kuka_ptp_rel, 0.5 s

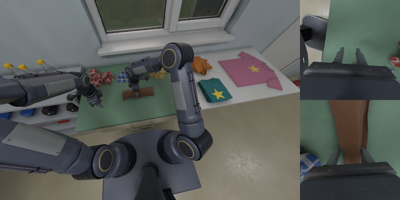R joints -23 57 4 83 -28 52 -45, 500 12 780, 0 0 -100, -100 1 0, 65. L joints -5 15 -6 117 -24 50 -60, 381 244 872, 0 0 -100, 97 26 0, 36. Torso joints 435. Base. Head -10 60. Camera 38 -11 1432, 49 -9 -87, -18 -98 0

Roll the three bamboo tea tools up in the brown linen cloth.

R: PTP_REL {A1 -0.36, A2 -4.42, A3 1.05, A4 -0.03, A5 1.09, A6 4.54, A7 -1.04}
L: PTP_REL {A1 -0.38, A2 0.88, A3 0.29, A4 -0.42, A5 0.01, A6 -0.14, A7 0.29}
